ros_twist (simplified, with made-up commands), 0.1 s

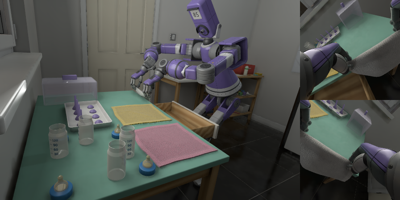R 548 -204 816, 0 0 -100, 100 1 0, 2, tips 15 42 123, 20 59 126, 3 58 126, -13 52 122. L 546 -13 816, 0 0 -100, -100 -1 0, 1, tips 16 -42 122, 22 -59 125, 4 -58 124, -12 -53 122. Base. Camera 1076 985 1142, -46 -84 -30, -89 46 7

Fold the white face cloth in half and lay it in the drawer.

right_twist: {linear: {x: 0.120, y: 0.001, z: -0.015}, angular: {x: 0.00, y: 0.00, z: 0.00}}
right_gripper: {position: 0.000}
right_thumb: {thumb_x: 0.000, thumb_y: 0.000, thumb_z: 0.000}
right_index: {index_x: 0.000, index_y: 0.000, index_z: 0.000}
right_middle: {middle_x: 0.000, middle_y: 0.000, middle_z: 0.000}
right_ring: {ring_x: 0.000, ring_y: 0.000, ring_z: 0.000}
left_twist: {linear: {x: 0.119, y: -0.001, z: -0.020}, angular: {x: 0.00, y: 0.00, z: 0.00}}
left_gripper: {position: 0.000}
left_thumb: {thumb_x: 0.000, thumb_y: 0.000, thumb_z: 0.000}
left_index: {index_x: 0.000, index_y: 0.000, index_z: 0.000}
left_middle: {middle_x: 0.000, middle_y: 0.000, middle_z: 0.000}
left_ring: {ring_x: 0.000, ring_y: 0.000, ring_z: 0.000}
cmd_vel: {linear: {x: 0.000, y: 0.000}, angular: {z: 0.00}}
